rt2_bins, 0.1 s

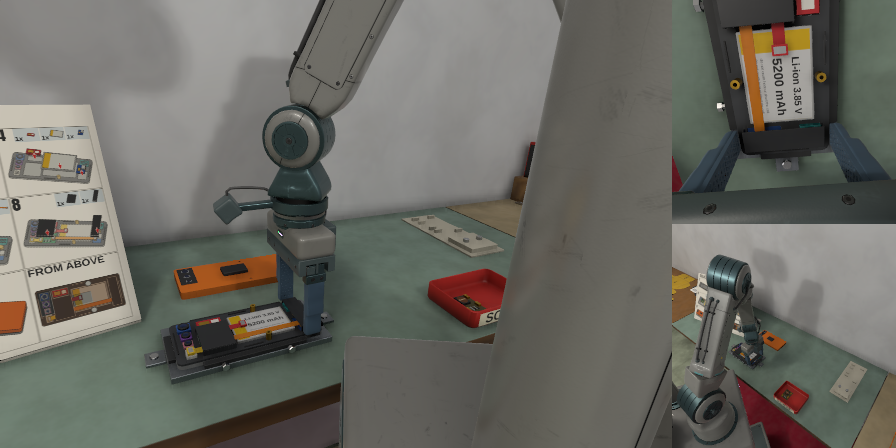R 287 281 30, 0 -1 -100, 87 49 0, 80. Base. Camera -197 232 325, 94 1 -34, 3 -100 5

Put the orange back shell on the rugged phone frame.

0 128 128 130 128 128 128 70 128 128 128
